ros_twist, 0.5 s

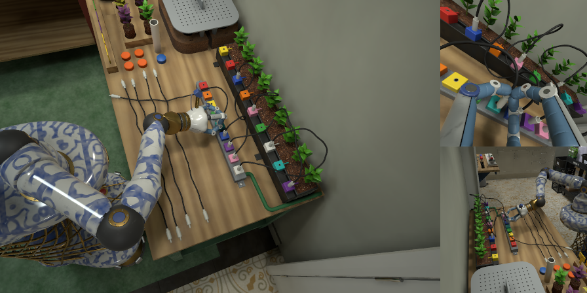R 638 25 105, 93 6 -38, 9 -99 6, 2, tips 0 -13 134, 1 3 133, -10 5 132. Base. Camera 379 -404 929, 23 36 -90, 93 -35 9

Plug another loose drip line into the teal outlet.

twist: {linear: {x: 0.025, y: 0.000, z: -0.016}, angular: {x: 0.08, y: 0.01, z: -0.03}}
gripper: {position: 0.000}
thumb: {thumb_x: 0.000, thumb_y: 0.002, thumb_z: 0.000}
index: {index_x: -0.002, index_y: -0.002, index_z: -0.002}
middle: {middle_x: 0.000, middle_y: 0.000, middle_z: -0.002}
cmd_vel: {linear: {x: 0.000, y: 0.000}, angular: {z: 0.000}}
